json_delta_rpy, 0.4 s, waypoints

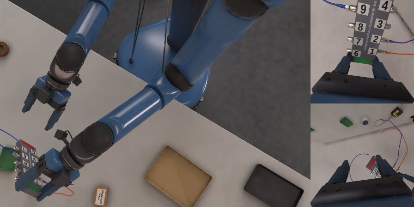R 602 -71 340, 87 1 -49, -2 100 -1, 78. L 739 78 455, 95 -26 -19, 4 68 -73, 60. Base. Camera 461 270 1326, -11 -9 -99, -62 78 0

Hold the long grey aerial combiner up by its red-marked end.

{"right": {"position": {"x": -2.1, "y": -0.8, "z": 2.8}, "rotation": {"roll": -6.5, "pitch": -0.9, "yaw": 1.5}}, "left": {"position": {"x": -1.9, "y": -3.4, "z": -0.5}, "rotation": {"roll": -1.2, "pitch": 0.3, "yaw": 0.1}, "grip": 0.53}, "base": {"forward": 0.1, "left": 0.0, "turn_left": 0.0}}
